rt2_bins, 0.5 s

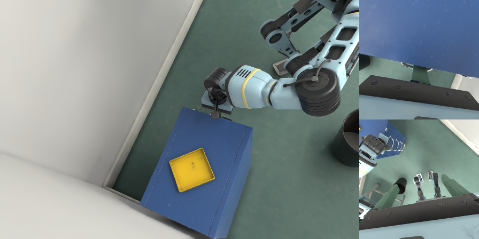R 431 29 1009, 0 0 -100, 0 -100 0, 110. L 609 256 578, 15 16 -98, 71 -70 0, 0. Camera 710 678 1562, 4 -44 -90, -91 36 -22

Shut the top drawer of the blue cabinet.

0 128 128 128 128 128 128 0 131 131 128 128 129 128 254
